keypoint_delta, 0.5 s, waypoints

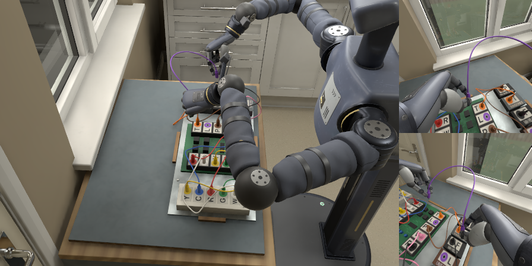R 67 802 1098, 3 89 -46, -100 0 -6, 0, tips 15 38 124, 16 58 126, 6 45 63, -10 43 56, -22 42 51. L -7 801 909, 4 88 47, 100 -1 -7, 0, tips 14 -38 124, 15 -59 126, 7 -46 63, -10 -43 56, -22 -42 51. Base. Camera 977, 0 71 70, 100 -1 0

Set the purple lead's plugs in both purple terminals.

R546555496502484475502484474t502511496i502490497m500500501r500500500l500500500 L529554520503486523503486523t502487496i502511496m500500500r500500500l500500500 B500500500
